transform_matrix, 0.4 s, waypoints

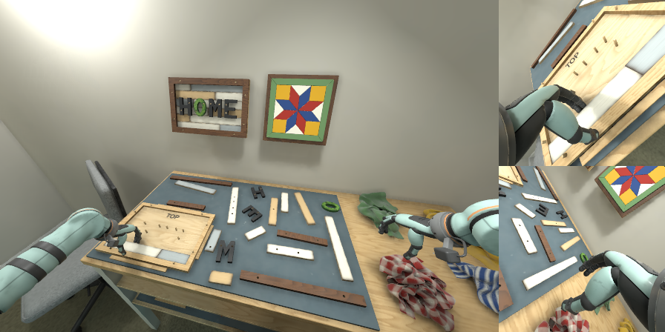R 398 -378 218, 0 0 -100, 99 17 -1, 58, tips 13 4 105, 18 75 106, 3 75 105. L 501 436 36, -21 6 -98, -95 20 22, 43, tips 12 -12 104, 18 -67 105, 4 -67 106. Base. Head 0 27. Camera 135 0 622, 84 0 -54, 0 -100 0
right matrix: -0.171 0.985 -0.005 0.398 0.985 0.171 -0.005 -0.378 -0.004 -0.006 -1.000 0.218; gripper: 0.058; thumb: 0.013 0.004 0.105; index: 0.018 0.075 0.106; middle: 0.003 0.075 0.105
left matrix: -0.211 -0.955 -0.210 0.501 -0.977 0.203 0.061 0.436 -0.016 0.218 -0.976 0.036; gripper: 0.043; thumb: 0.012 -0.012 0.104; index: 0.018 -0.067 0.105; middle: 0.004 -0.067 0.106
base: 0.000 0.000 0.000
head: -0.001 0.475

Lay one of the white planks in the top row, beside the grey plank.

right matrix: -0.171 0.985 -0.004 0.398 0.985 0.171 -0.005 -0.378 -0.004 -0.005 -1.000 0.218
left matrix: -0.211 -0.967 -0.144 0.506 -0.977 0.208 0.036 0.435 -0.005 0.148 -0.989 0.061; gripper: 0.042; index: 0.018 -0.066 0.105; middle: 0.004 -0.066 0.105
head: -0.001 0.476
